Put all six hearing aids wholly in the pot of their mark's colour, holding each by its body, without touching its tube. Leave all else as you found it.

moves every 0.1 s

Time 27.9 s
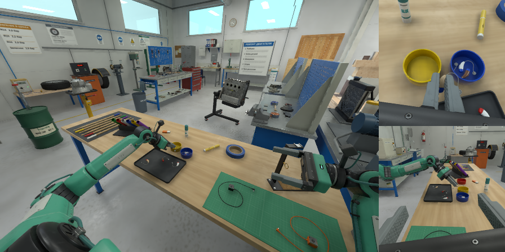C528 R570581336412508548546483587110e602641245 L478624416558566549565500424009e385613322

L528500498500480499500
L529501499501480500500
L529502500501480500500
L527502499500481500500
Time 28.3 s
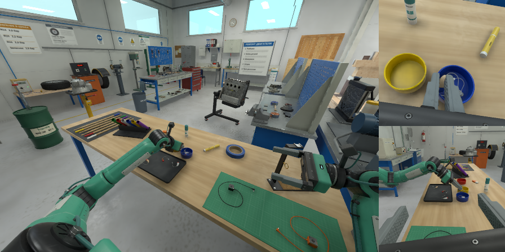C528 R570581336412508548546483587110e602641245 L490625416541566563584500445009e397621327

L520503499500484500500
L513502499500489500500
L506501499
hold
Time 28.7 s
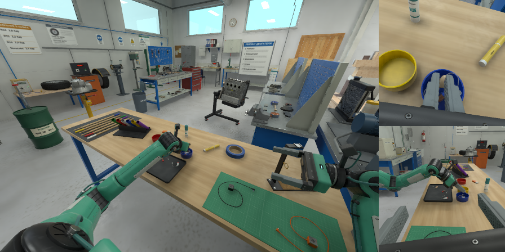C528 R570581336412508548546483587110e601641245 L494626416533566568590500457009e407627329

hold
hold
hold
hold
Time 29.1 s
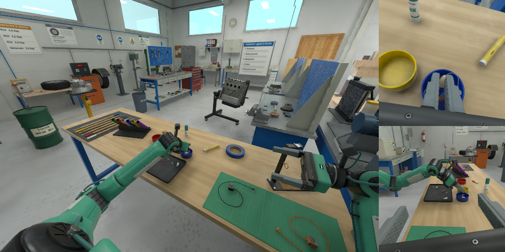C528 R570581336412508548546483587110e601641245 L494626416533566568590500457009e407627329

L500507498
L500516498501499500500
L500516499
L500510499
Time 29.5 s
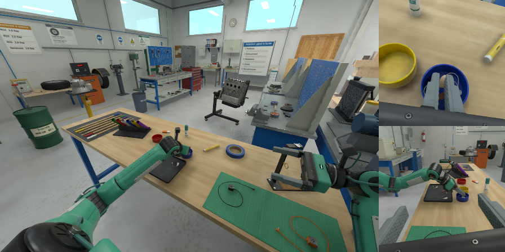C528 R570581336412508548546483587110e602641245 L494631416532565569590500457009e406628327

L500505499
L501503498500500500507
hold
L500499499
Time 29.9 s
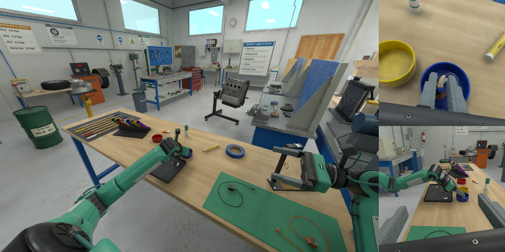C528 R570581336412508548546483587110e601641245 L494633416532565568590500457016e406629326

hold
hold
hold
hold
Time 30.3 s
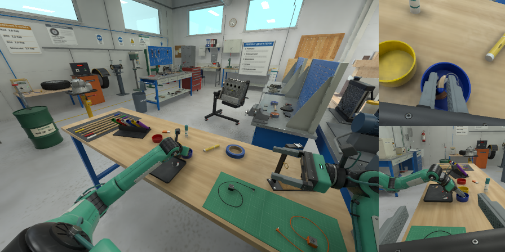C528 R570581336412508548546483587110e601641245 L494633416532565568590500457016e406629326

hold
L500494498
L500489498
L500485498504500498500
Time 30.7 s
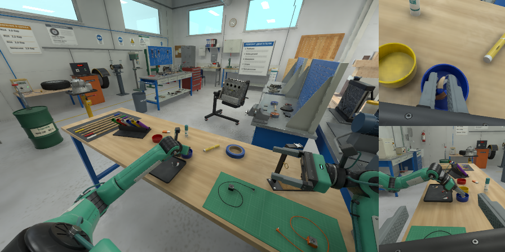C528 R570581336412508548546483587110e601641245 L494630416532565569590500457016e406629327

L500484496508499496500
L496483485507494497500
L492484474503488498506
L491489468501486499500e497502496
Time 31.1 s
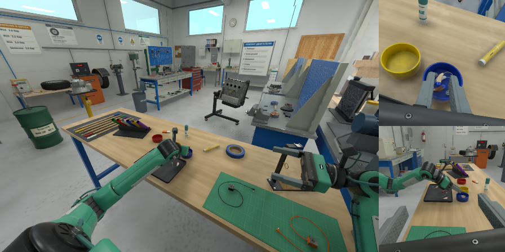C528 R570581336412508548546483587110e602641245 L493625410529558576594500465022e405631324

L493495466500486500500e476468513
L493500465500486500500e462432530
L489503467500487500500e466419533
L487507470499487500500e482428529
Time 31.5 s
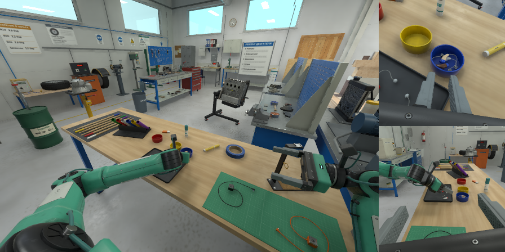C528 R570581336412508548546483587110e602641245 L489625395511557581599500486022e393609332

L488508471498488500500e494443523
L489510477499489500500e502460518
L490511484499491500500e506471514
L494508492499494500500e504484509
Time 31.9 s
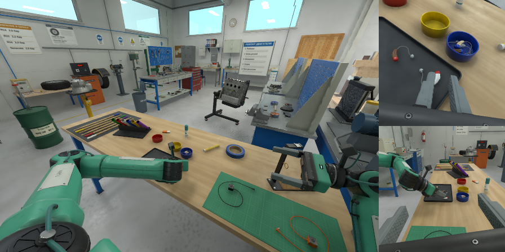C528 R570581336412508548546483587110e601641245 L484629387499558582600500501022e392591340

Le503494504
L500500498
hold
L500499500
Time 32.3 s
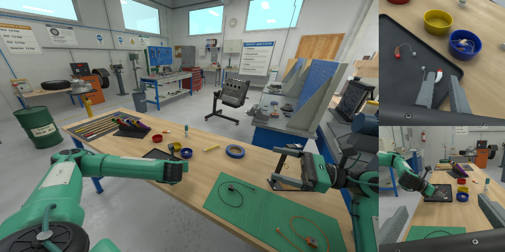C528 R570581336412508548546483587110e602641245 L484630387498558581600499502022e392589341

R500499499 L499501509
L498504518500500501500
L498507517e502496503
L499509510e503494504
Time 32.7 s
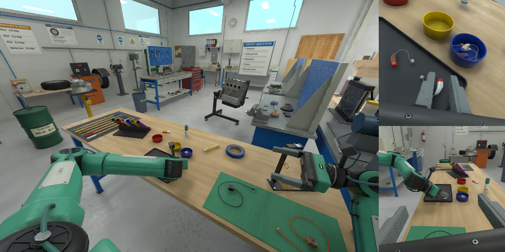C528 R570581337412508548546483587110e602641245 L483632393498558581600500502022e392588341

L500507504e503493504
L500505500e503495503
L500503499e503495503
L500502498e501497502
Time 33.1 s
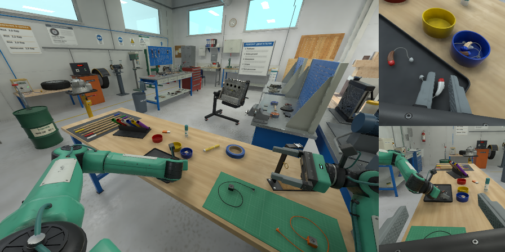C528 R570581336412508548546483587110e602641245 L483635394498558581600500502022e393586342

hold
hold
L501499499500500500486
hold
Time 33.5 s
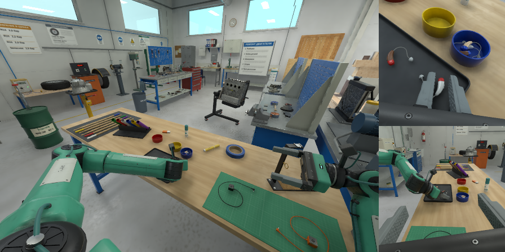C528 R570581336412508548546483587110e602641245 L483635394498558581600500502011e393585342

hold
hold
hold
L500498498500500500497
